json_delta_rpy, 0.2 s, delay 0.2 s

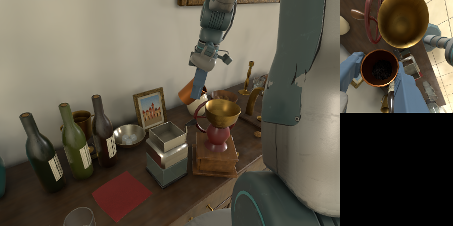R 523 122 309, 1 13 -99, -100 1 0, 72. Camera -95 128 616, 84 11 -53, 14 -99 2

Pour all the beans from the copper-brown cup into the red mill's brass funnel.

{"arm": {"position": {"x": -2.5, "y": -2.4, "z": 0.7}, "grip": 0.70}}
